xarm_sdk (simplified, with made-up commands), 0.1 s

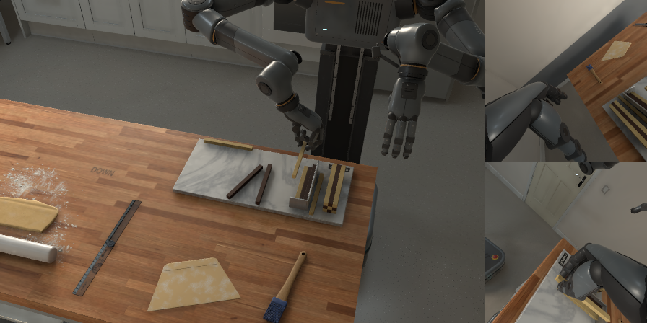R 502 -61 1008, 6 -6 -100, -3 100 -6, 6, tips 17 36 124, 25 59 125, 6 58 125, -13 42 59. L 605 156 1171, 0 0 -100, -100 0 0, 96, tips 17 13 122, 29 -106 123, 6 -107 125, -18 -107 121. Base. Camera 1592 79 1979, -69 -20 -69, -27 96 -2
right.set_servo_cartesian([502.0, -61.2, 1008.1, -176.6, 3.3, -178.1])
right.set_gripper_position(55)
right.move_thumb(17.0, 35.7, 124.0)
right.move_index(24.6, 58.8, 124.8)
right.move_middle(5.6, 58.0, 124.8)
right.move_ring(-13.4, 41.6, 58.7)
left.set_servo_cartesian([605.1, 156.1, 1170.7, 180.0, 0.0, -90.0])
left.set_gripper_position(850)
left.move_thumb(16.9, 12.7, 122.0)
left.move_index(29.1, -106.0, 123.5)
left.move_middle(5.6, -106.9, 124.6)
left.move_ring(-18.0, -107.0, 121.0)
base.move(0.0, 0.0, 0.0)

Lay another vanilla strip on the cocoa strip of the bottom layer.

right.set_servo_cartesian([498.2, -45.7, 1002.0, -176.7, 3.8, -178.6])
right.set_gripper_position(0)
right.move_thumb(17.8, 42.0, 122.4)
right.move_index(24.6, 55.4, 123.8)
right.move_middle(5.6, 54.3, 123.2)
right.move_ring(-13.3, 41.7, 58.7)
left.set_servo_cartesian([605.0, 155.3, 1170.9, 180.0, 0.0, -90.0])
